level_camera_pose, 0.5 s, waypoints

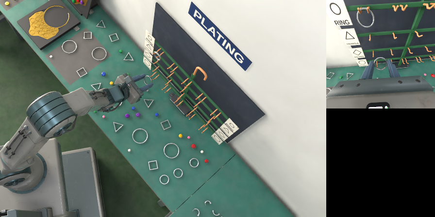R 49 1273 517, 70 47 54, 63 -4 -78, 38. Base. Camera 1485, 9 95 30, 100 -9 0
R512818379570547554563496422038 B500500500

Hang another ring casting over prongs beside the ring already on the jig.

R521796372575502566566500425027
